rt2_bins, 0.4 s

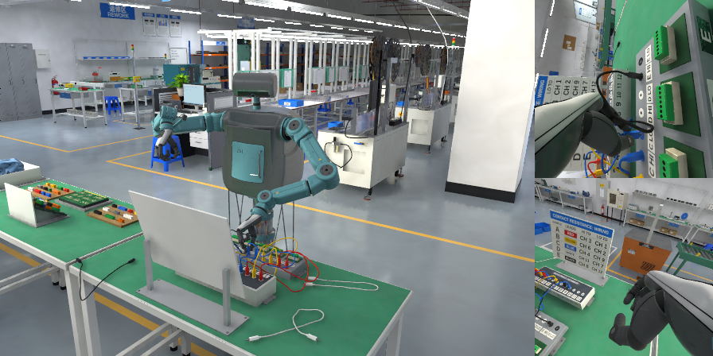R 521 -99 383, -12 45 -88, 99 -1 -14, 11, tips 17 29 106, 17 66 107, 6 44 74. L 492 283 64, 38 44 -81, -81 58 -6, 0, tips 13 -37 123, 16 -56 125, 6 -45 63. Base. Camera 1742 1244 832, -79 -55 -28, -57 82 1

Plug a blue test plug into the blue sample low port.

0 128 128 128 128 128 128 226 128 128 128 128 128 128 128 128 128 124 130 117 128 128 128 255 128 128 128 128 128 128 128 128 128 128 128 128
